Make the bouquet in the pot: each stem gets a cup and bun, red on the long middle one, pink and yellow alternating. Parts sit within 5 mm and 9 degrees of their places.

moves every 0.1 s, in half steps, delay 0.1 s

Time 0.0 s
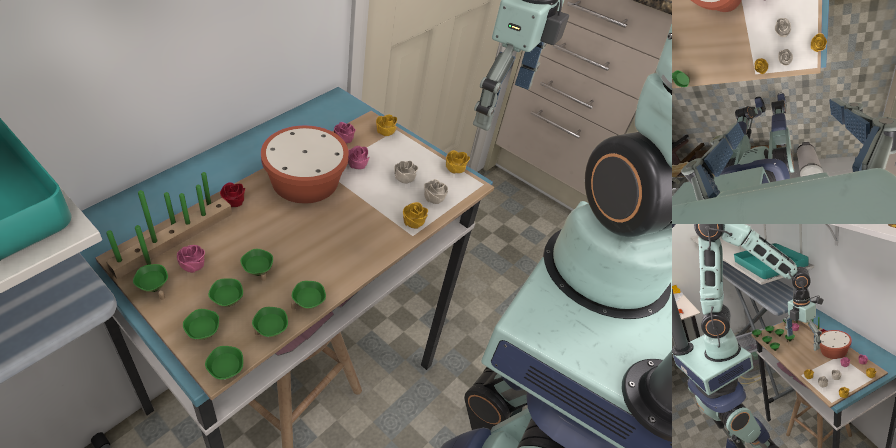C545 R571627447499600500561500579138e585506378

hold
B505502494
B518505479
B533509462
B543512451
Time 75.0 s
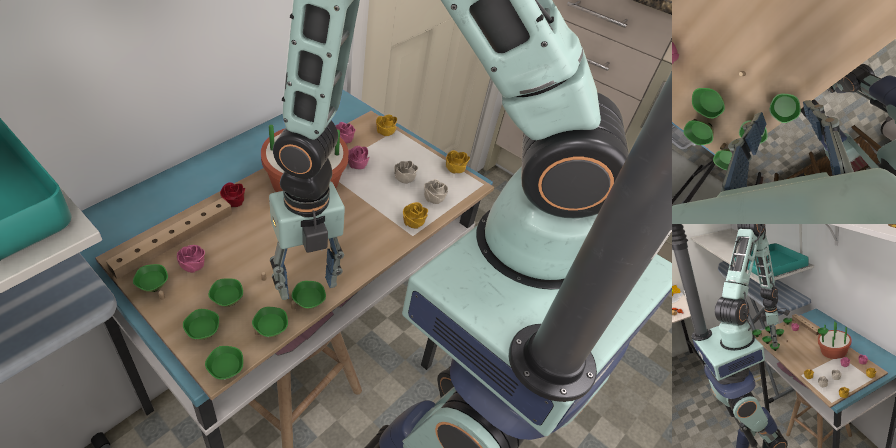C545 R494680398500600501595500532068e513525391

hold
R502506501
R501514503498500499500
R501524503
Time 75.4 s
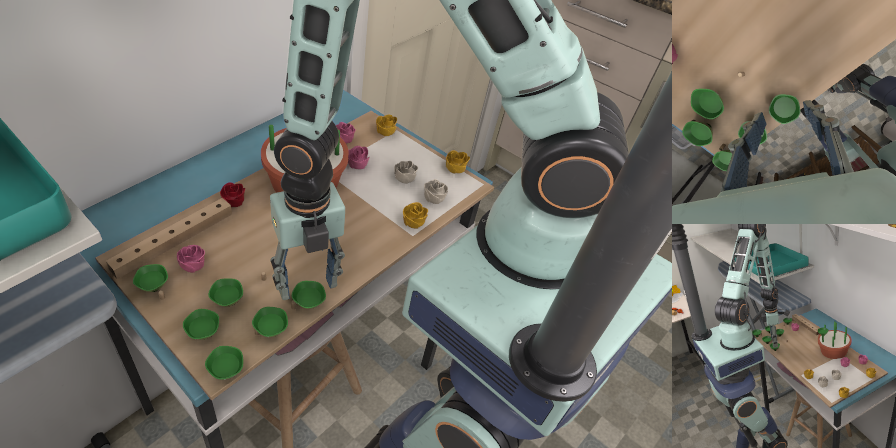C545 R494681398500600500595500532068e512526391

R501530503
R500528500
R500520500
hold
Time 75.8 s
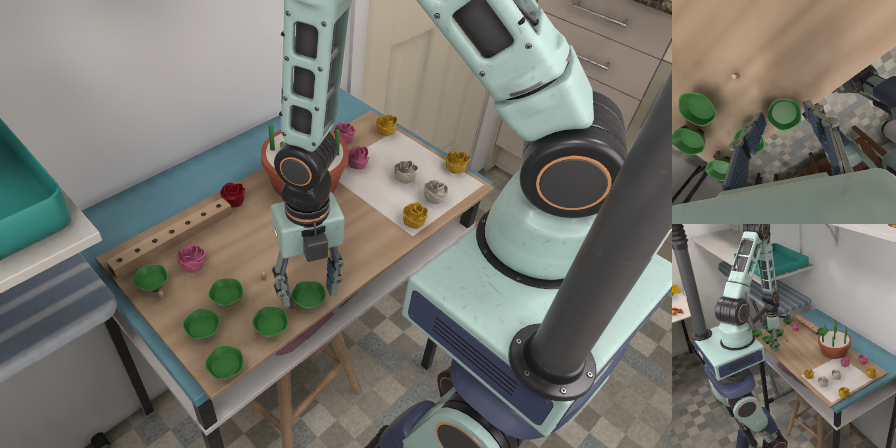C545 R494687398500600500595500532068e508530394

R500502500
R500500500500500500477
hold
hold
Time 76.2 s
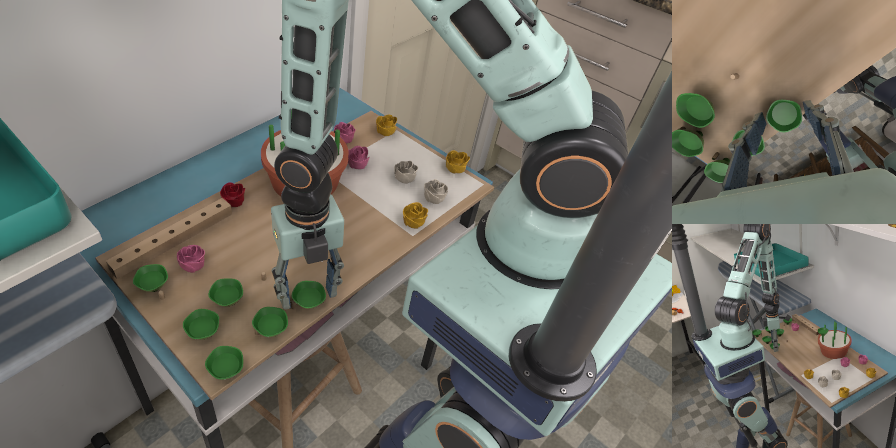C545 R494688399500600500595500532065e507531394

hold
hold
hold
R500498500
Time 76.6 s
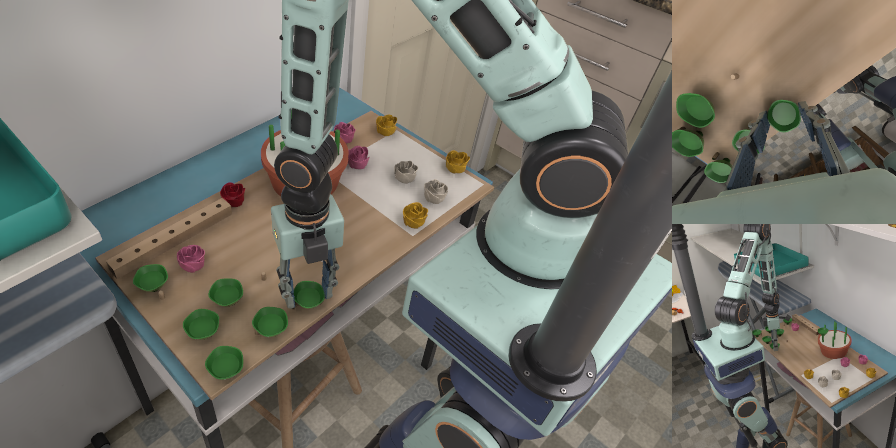C545 R494688399500600500595500532052e507531394

R500488500
R502474501
R502458510500502500500
R503446521500504500500
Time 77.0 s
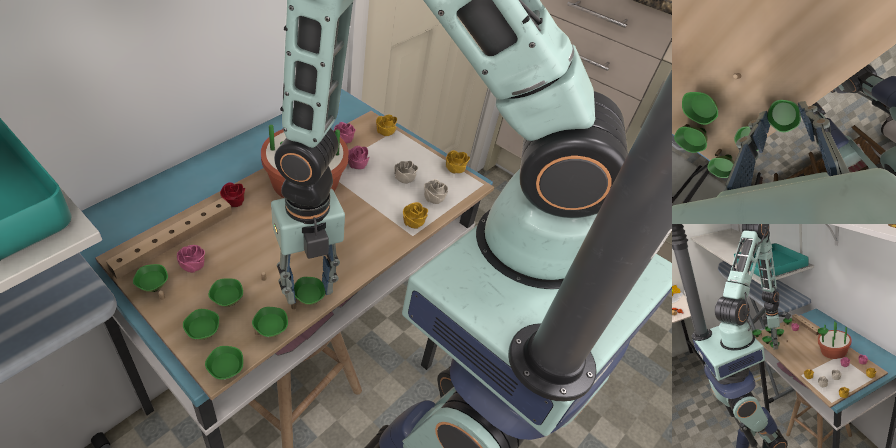C545 R494684399500600500595500532052e509529394

R506440543500508500500
R509436564500510500500
R512434579500510500500
R513440587501508498500
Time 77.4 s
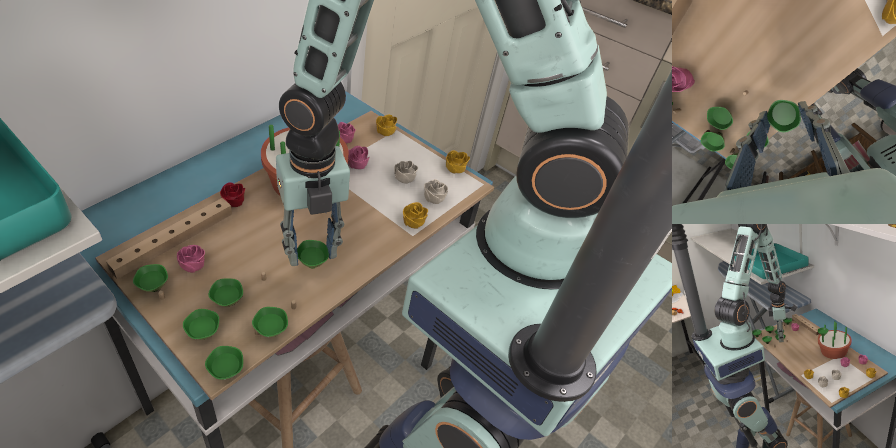C545 R496670410500600499597501526052e522519395

R512444590501508498500
R513446591501508498500
R515448592500508500500
R514450594500508500500
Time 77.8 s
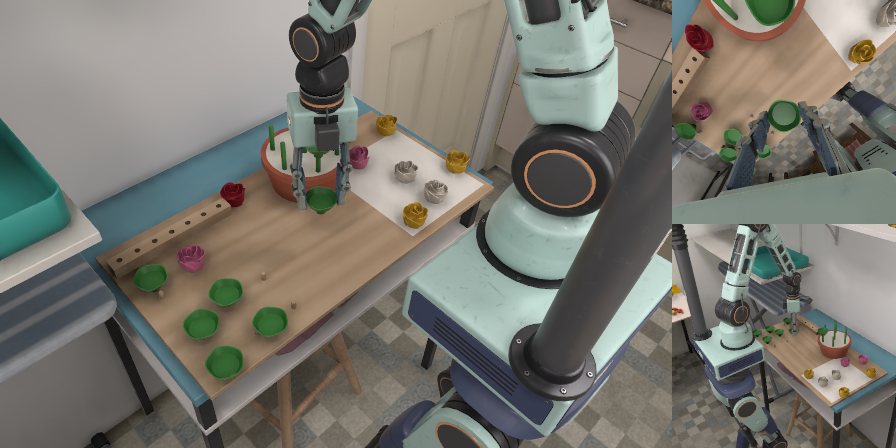C545 R499657430500600499598500520052e534514399

R514454594501508498500
R513456597503508499500
R514460598502510501500
R514464598500510500500
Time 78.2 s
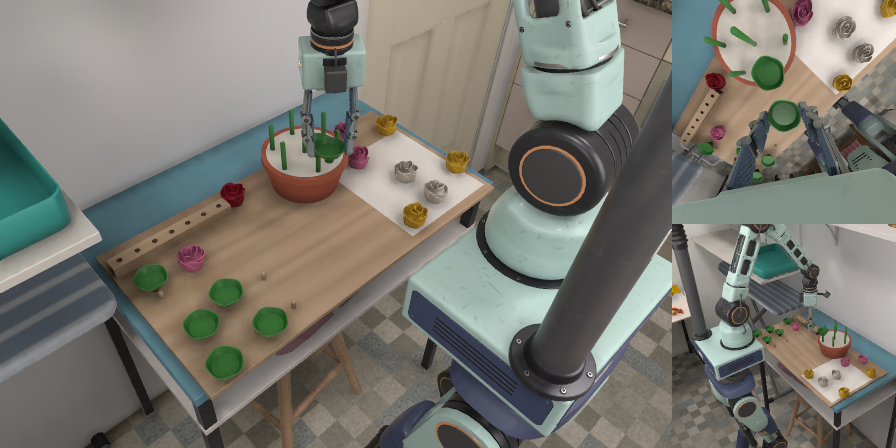C545 R502647450500600500599500514052e539514403

R515468601501510498500
R515474601503510499500
R513490591502510501500
R512504579502510501500
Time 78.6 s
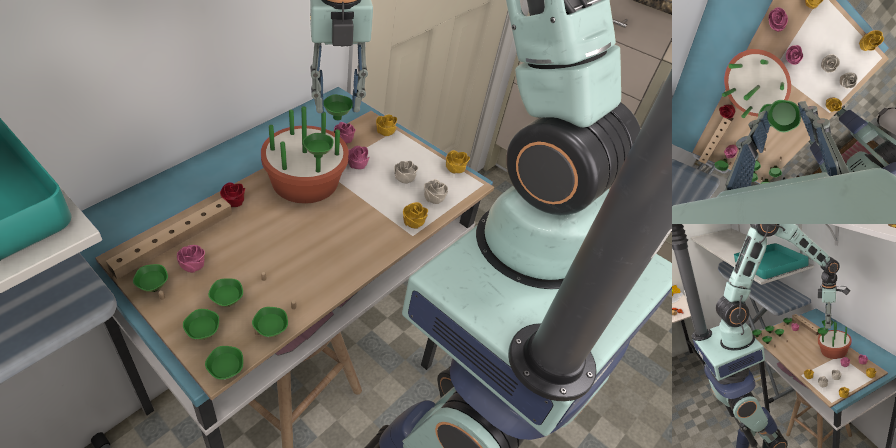C545 R505641470500600499600500507052e539517411

R507518550
R505522522503504499500
R501514507
hold
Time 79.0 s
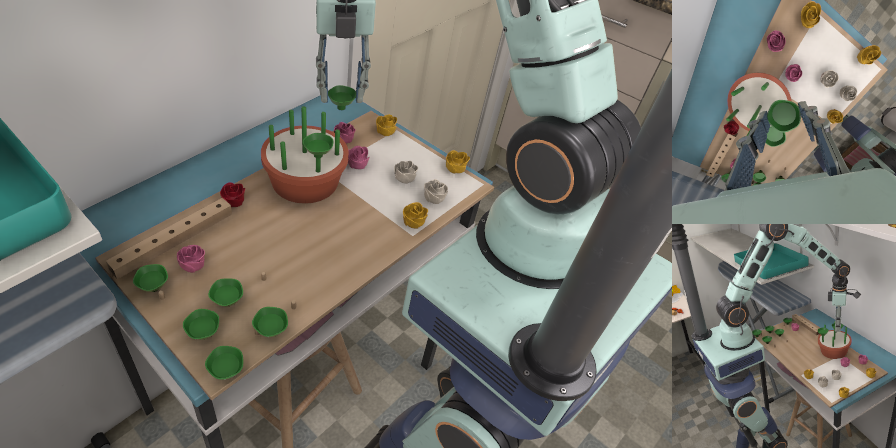C545 R507644482500600500600500502052e537521418

hold
hold
R495510491
R493522483
R493532479
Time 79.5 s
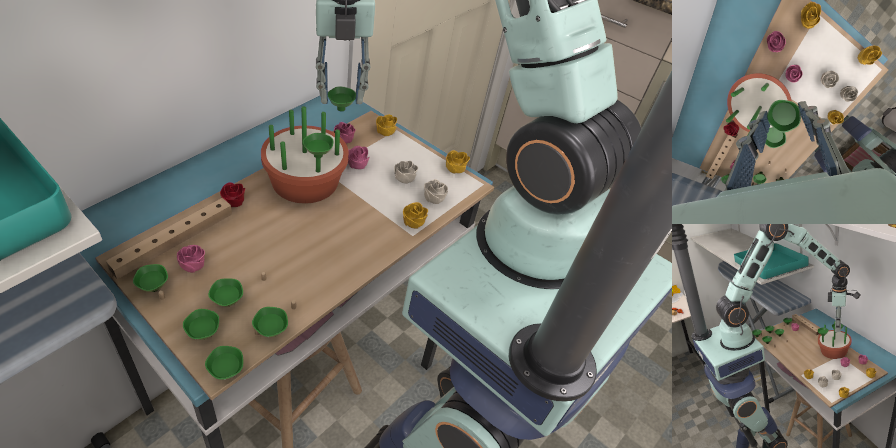C545 R507644482500600500600500502052e536522418

R494534481
R496532489
R499528497
R501524498
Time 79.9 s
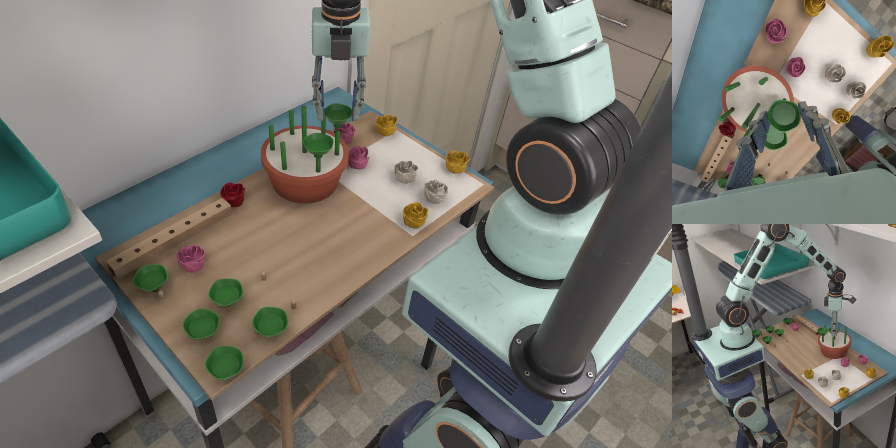C545 R505652478500600500600500502052e534523419

R501520498
R501530498497500501504
R502540496
R501538498
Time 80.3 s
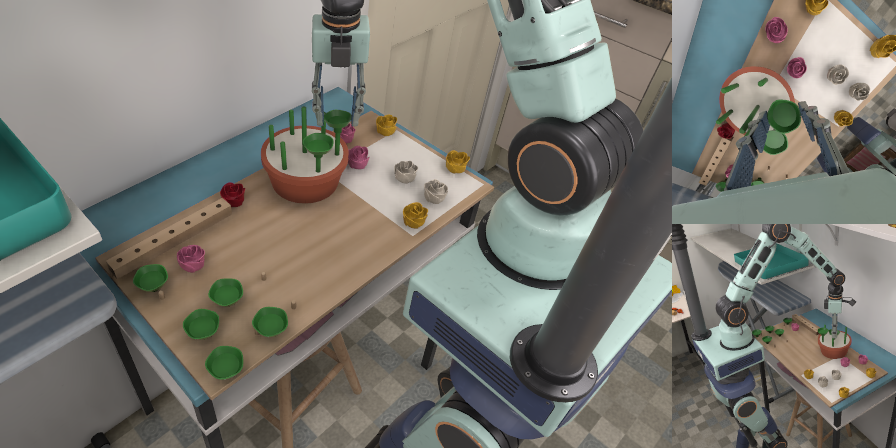C545 R505655478500600500600500502052e533525421

R501526498
hold
hold
R503512499
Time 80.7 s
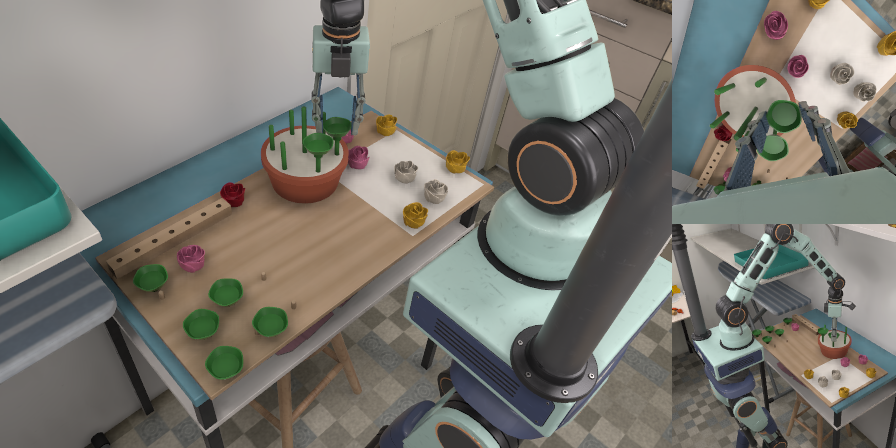C545 R505659478499600500600501502054e532527423

R504504497499500497510
hold
R500502500500500500500
R499498502
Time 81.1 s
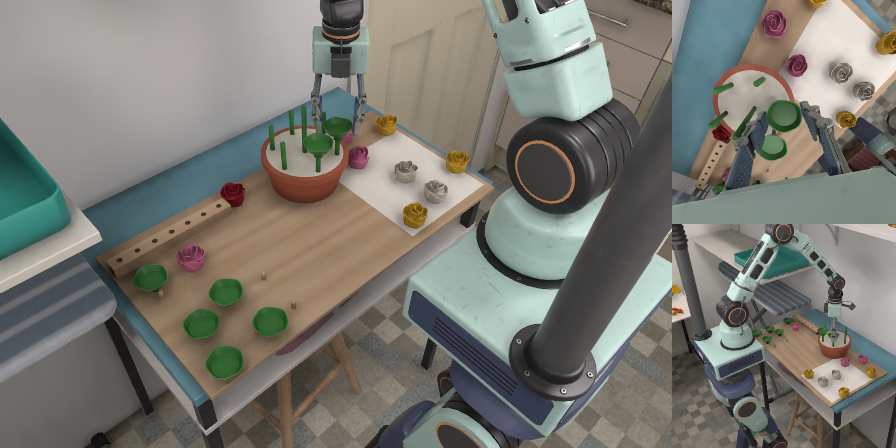C545 R505659477500600500600500502062e532527423

R500496500
R500486500
R500470500
R500448500
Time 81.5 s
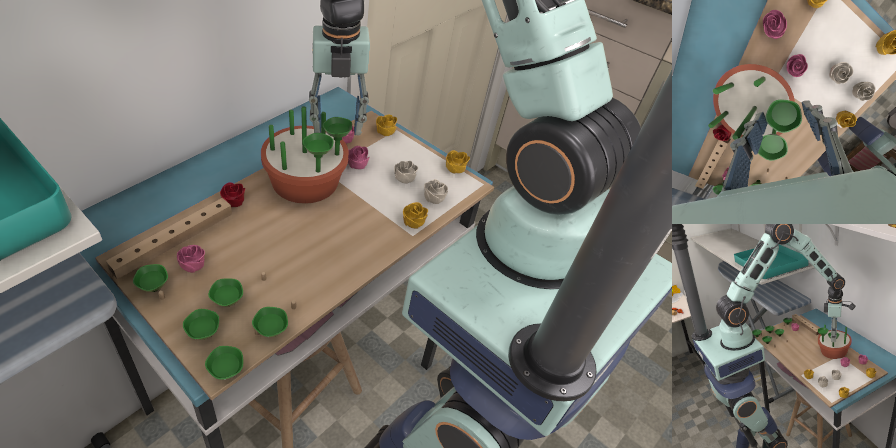C545 R505658477500600500600500502064e533526422

R498434499
R491436487500496500500
R481452466500492500504
R464472438498490499500
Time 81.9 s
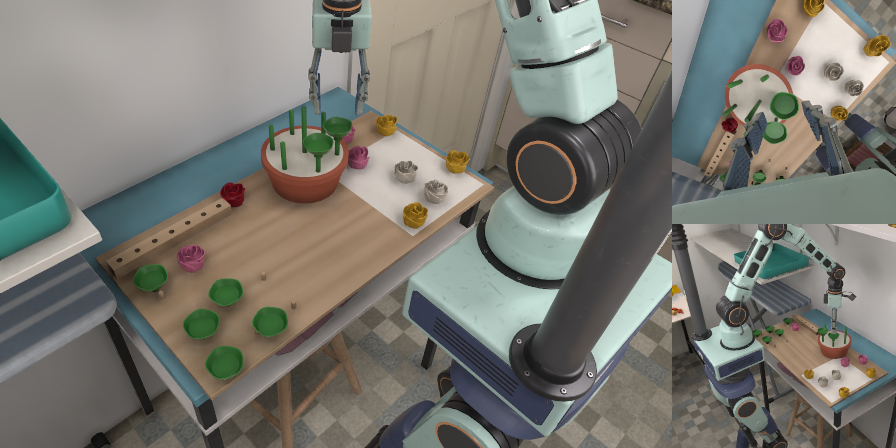C545 R505646476499600500600501503064e536521416

R451492418498490499500
R445508408500490500500
R445518407500490500500
R445526407500490500500
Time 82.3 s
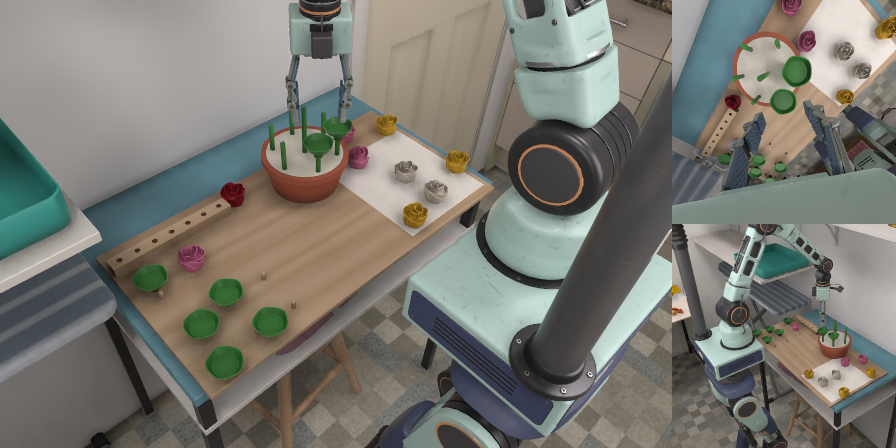C545 R495643460500600500599500510068e536516407

R446530409500490500500
R448534410498490499500
R447538412498490499500
R449542413499492502500
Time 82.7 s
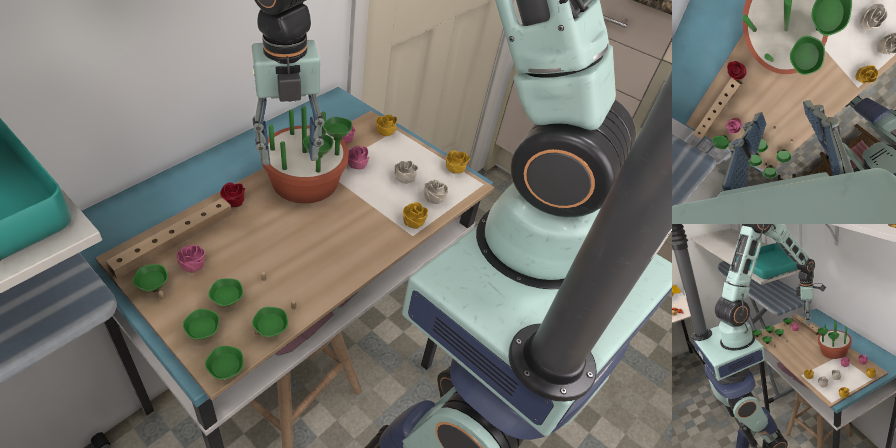C545 R483649440500600500598500518068e530517401

R451544414499492502500
R451546414499490502500
R449550417500490500500
R451556418500492500500
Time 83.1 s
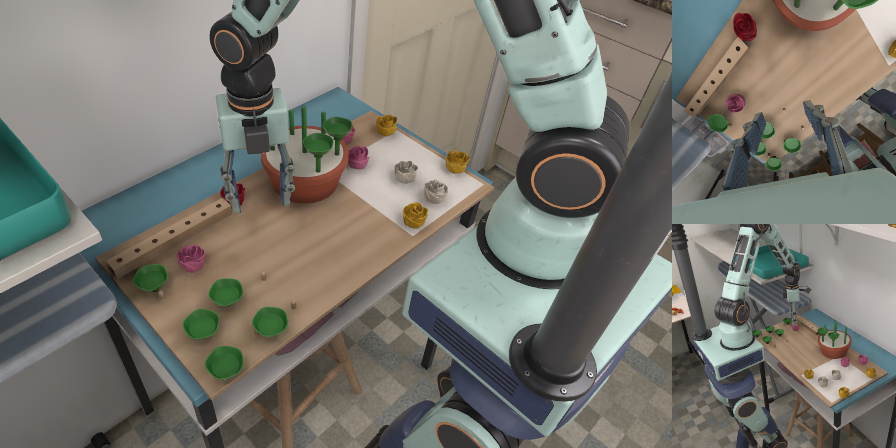C545 R472659421500600500597500524068e521521396

R455560423499492502500
R461562434499490502500
R468562447499490502500
R479554465499494502500
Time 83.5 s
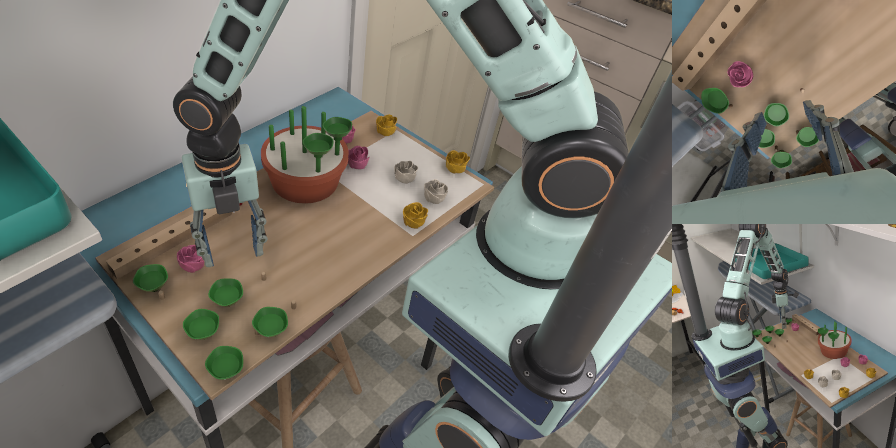C545 R464670405501600500595499530068e508529390

R492536485499496502500
R500516496
R500504500
hold
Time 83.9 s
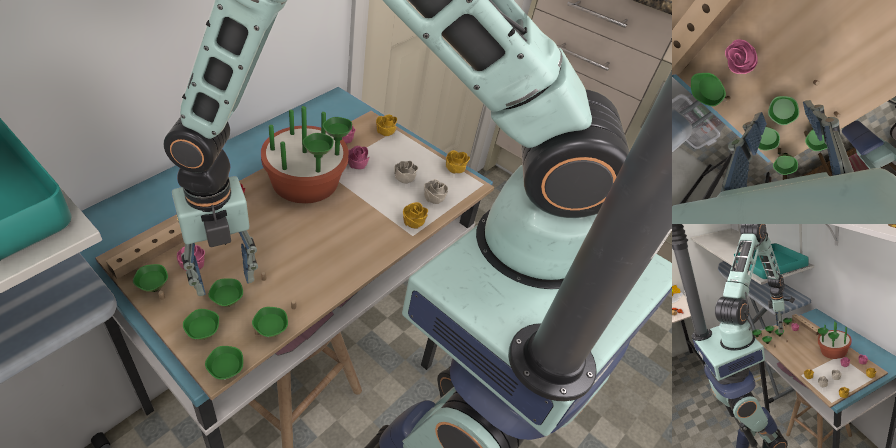C545 R460680399500600500594500534068e502535389

hold
R501506498
R499514497
R499524497
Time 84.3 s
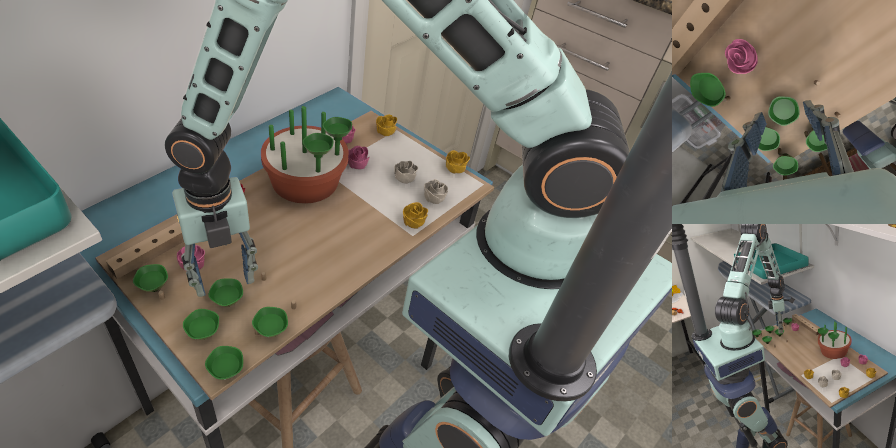C545 R460681399500600500594500534068e502535389

R498530499
R501528498
R500518500
R500508500
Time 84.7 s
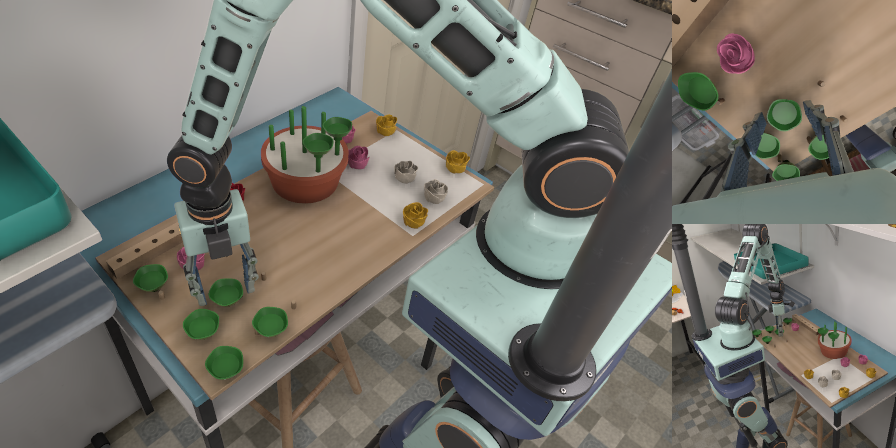C545 R460687399500600500594500534068e499539390

hold
R500500500
R500500500500500500477
hold
hold
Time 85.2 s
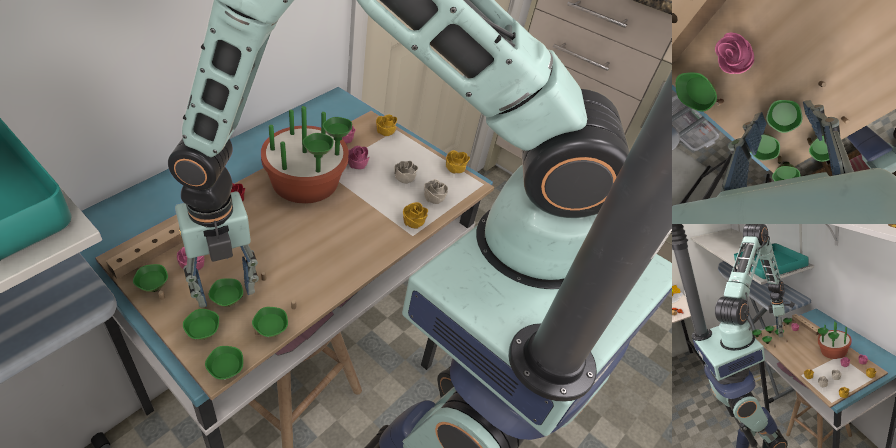C545 R459688399500600500594500534066e498540390

hold
hold
hold
R500494500
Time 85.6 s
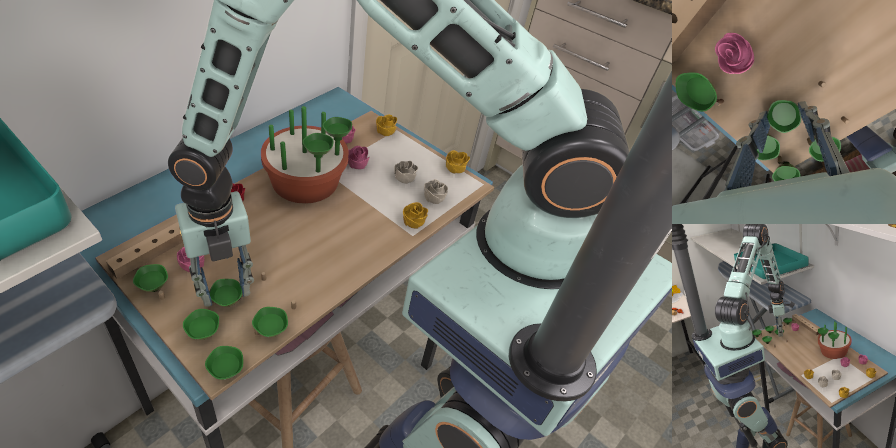C545 R460688399500600500594500534051e498540390

R500482500
R502466505
R505452513
R511442532
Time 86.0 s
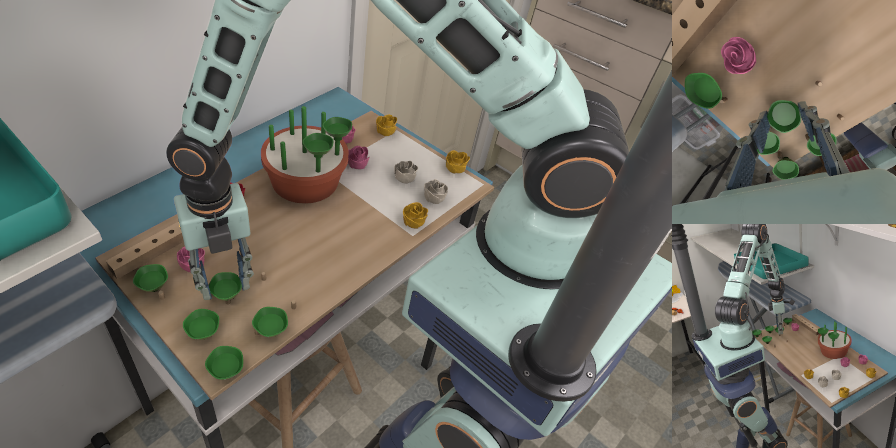C545 R460682399500600500594500534051e500537389

R521436553
R528434569
R531436578
R532442580
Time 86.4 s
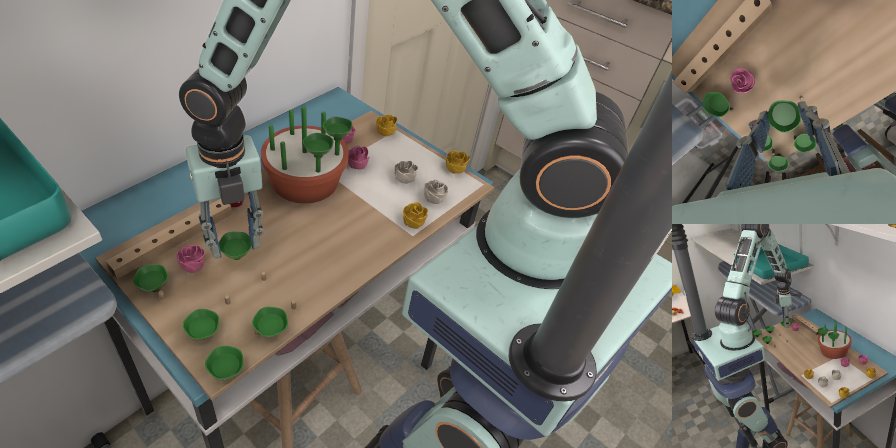C545 R465668412499600500594501534051e511528394

R533444583
R533446587
R533450587
R534452590
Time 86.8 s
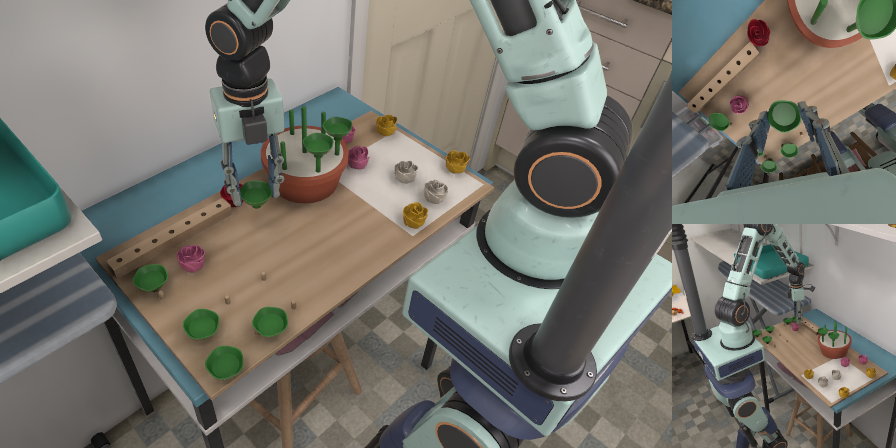C545 R471657428499600500594501535051e522521400

R534454590
R535456593
R537460594501498498500
R537462594
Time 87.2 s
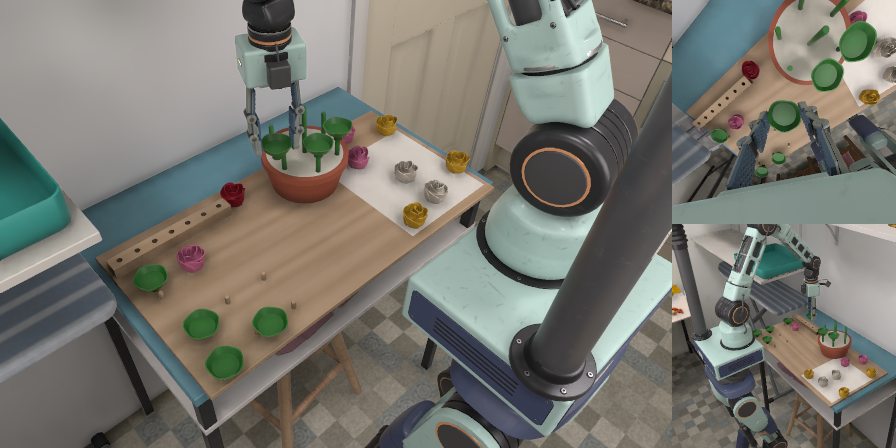C545 R480646450500600500594501535051e529519406

R537464594
R538468592
R539472594
R538480596
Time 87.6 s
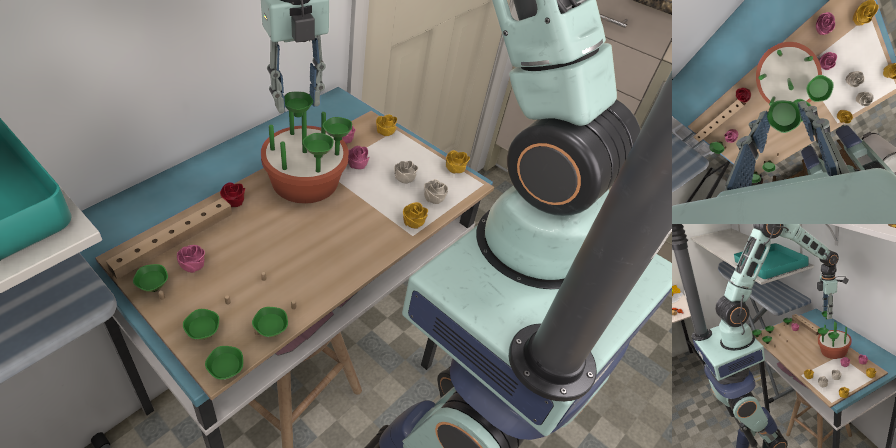C545 R488638471500600500593500536051e533520413

R539490599
R537506594
R531528578
R521540553
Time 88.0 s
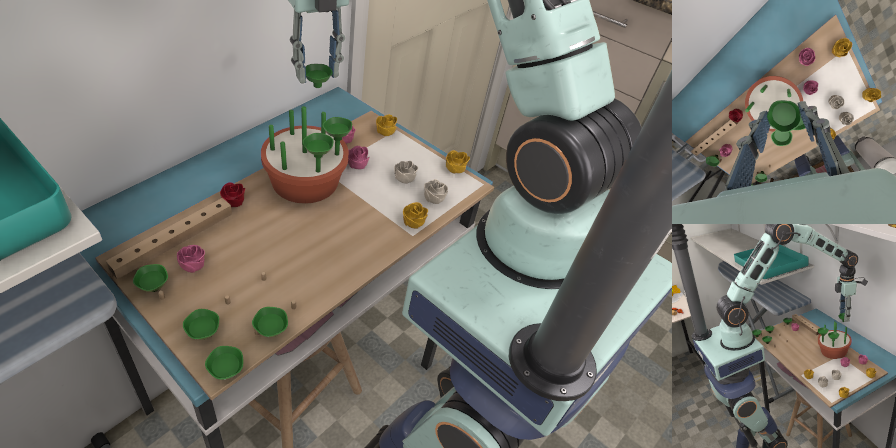C545 R495636489500600499593500536051e535526423

R509538527
R501522507
R500510500
hold
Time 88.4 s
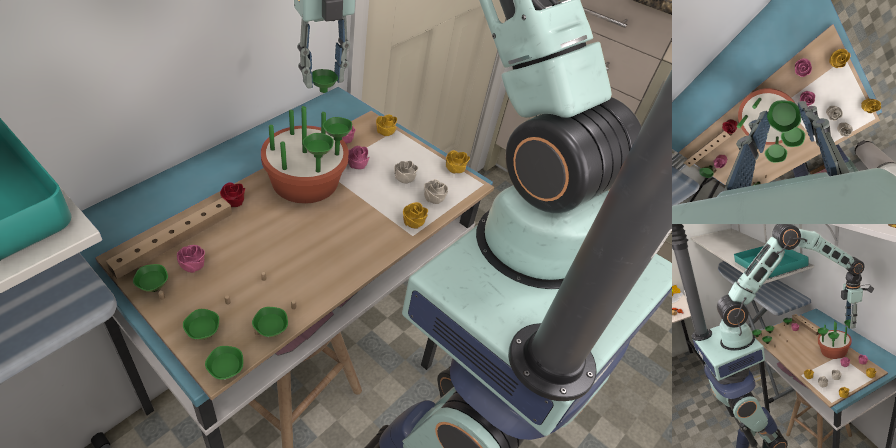C545 R498644497500600500593500536051e534531430

hold
hold
R500508491
R500520482
R500532478
